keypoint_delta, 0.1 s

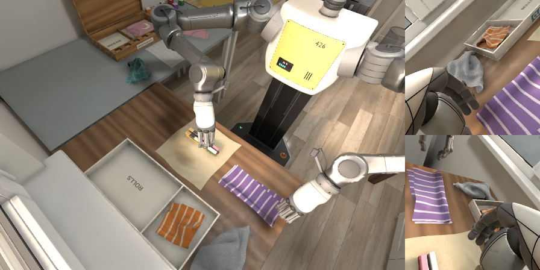R 55 640 427, 0 100 0, 9 0 -100, 59, tips 12 13 134, 25 88 135, 6 89 135, -11 89 132. L 327 675 181, 0 100 0, 82 0 57, 39, tips 14 -23 134, 25 -78 135, 6 -79 135, -11 -79 132. Base. Camera 774, 5 83 56, 100 -6 0

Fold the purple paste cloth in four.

Rt500500500i500500500m500500500r500500500 L505509507490500501509499494t500494500i500502500m500502500r500501500 B500500500
